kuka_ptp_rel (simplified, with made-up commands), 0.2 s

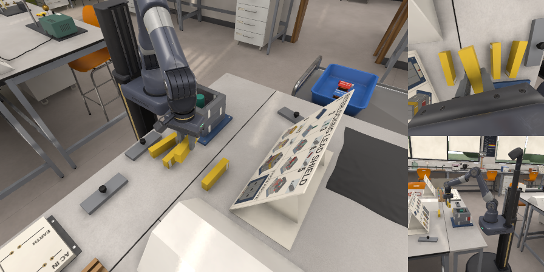R joints 32 38 76 0 66 47, 479 -265 122, -1 0 -100, -98 -20 1, 25. Torso joints 559. Base. Camera 820 -595 644, -44 54 -72, 79 61 -3

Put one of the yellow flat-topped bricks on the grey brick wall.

PTP_REL {A1 -1.49, A2 -4.66, A3 1.08, A4 -0.02, A5 3.67, A6 -4.09}
GRIP(0.0)
